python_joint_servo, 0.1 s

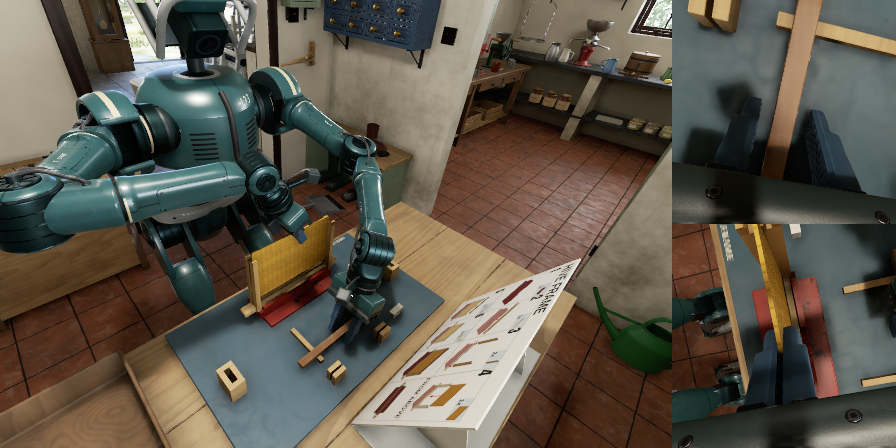R joints 98 37 -94 115 -80 62 -10, 401 -21 184, 4 45 -89, 100 -8 0, 2. L joints 79 3 -94 49 -80 66 -52, 564 -50 31, -2 -35 -94, -100 8 0, 35. Torso joints 349. Base. Camera 811 -415 648, -50 63 -60, 75 66 7
right.servo_j([1.708, 0.652, -1.643, 2.000, -1.392, 1.077, -0.173])
right.gripper.move(0.002)
left.servo_j([1.375, 0.051, -1.635, 0.860, -1.393, 1.155, -0.908])
left.gripper.move(0.035)
torso.move(0.349)
base.move(0.000, 0.000, 0.000)

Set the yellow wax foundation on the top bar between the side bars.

right.servo_j([1.677, 0.652, -1.665, 2.005, -1.435, 1.050, -0.167])
right.gripper.move(0.000)
left.servo_j([1.376, 0.052, -1.635, 0.862, -1.394, 1.156, -0.907])
